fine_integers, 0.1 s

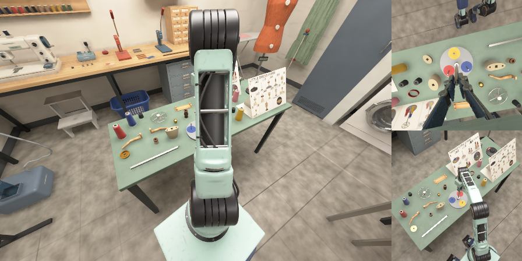R 473 -327 238, 0 0 -100, 10 100 0, 12. Base. Camera -17 87 705, 53 -41 -74, -61 -79 0
47310,-32699,23794,1522,31349,33,1183,0,0,0

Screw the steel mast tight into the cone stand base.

47095,-32631,23801,8434,30352,-13,4,-8,4,0
